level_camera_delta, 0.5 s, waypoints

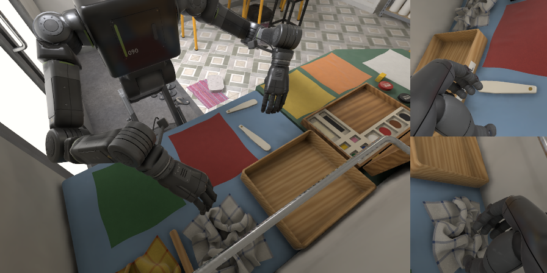R -38 510 165, 2 98 -20, 98 -6 -19, 40, tips 15 20 124, 21 74 126, 4 76 125, -12 75 122, -27 78 109. L 212 531 520, 0 100 0, 23 0 97, 54, tips 15 -13 124, 21 -81 125, 4 -82 125, -12 -83 122, -28 -85 109. Base. Camera 663, -2 82 57, 100 2 0

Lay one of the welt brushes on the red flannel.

R459552424484434503500t500499500i500500499m500498500r500499500l500499500 L481551439500561500501t500501500i500499501m500500500r500500500l500500500 B500500500
